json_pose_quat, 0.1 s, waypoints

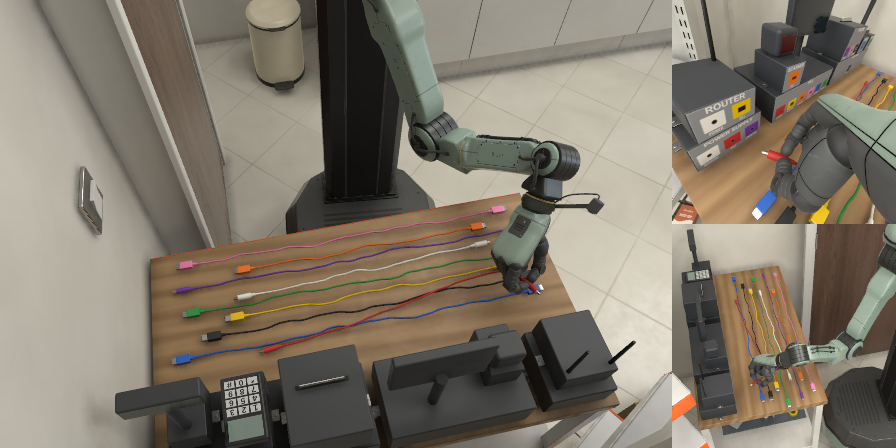R 659 245 66, 34 23 -91, 52 -86 -2, 0, tips 22 43 129, 24 68 131, 8 54 76, -14 51 68. Base. Camera 1149 -178 1108, -55 4 -84, 9 100 -2
{"arm": {"position": [0.659, 0.245, 0.066], "rotation": [0.065, -0.942, -0.260, -0.199], "gripper": 0.000, "thumb": [0.022, 0.043, 0.129], "index": [0.024, 0.068, 0.131], "middle": [0.008, 0.054, 0.076], "ring": [-0.014, 0.051, 0.068]}, "base": [0.000, 0.000, 0.000]}

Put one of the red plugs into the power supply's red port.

{"arm": {"position": [0.671, 0.264, 0.041], "rotation": [0.027, -0.971, -0.119, -0.205], "thumb": [0.023, 0.053, 0.124], "index": [0.026, 0.057, 0.125], "ring": [-0.014, 0.051, 0.067]}}
